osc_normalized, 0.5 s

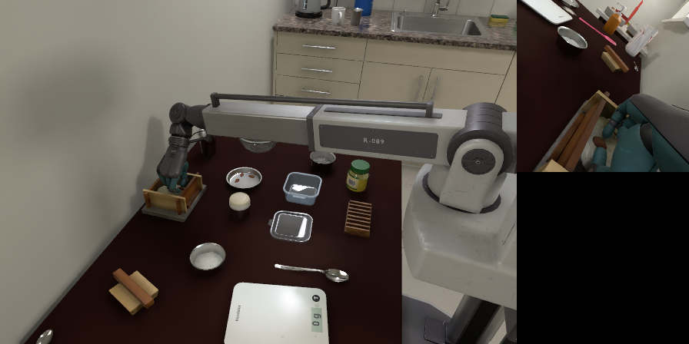R 789 52 47, 0 1 -100, -11 99 1, 1, tips 18 32 104, 19 63 105, 7 33 79, -8 30 70, -18 30 63. Base. Camera 203 786 768, 32 -74 -58, -92 -40 0

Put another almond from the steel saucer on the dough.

[-0.023, -0.033, 0.209, -0.001, -0.002, -0.098, 0.95, 0.000, 0.000, 0.000, 0.000, -0.007, 0.000, 0.002, 0.005, 0.027, -0.005, 0.012, 0.039, 0.001, 0.006, 0.011, 0.000, 0.000, 0.000]
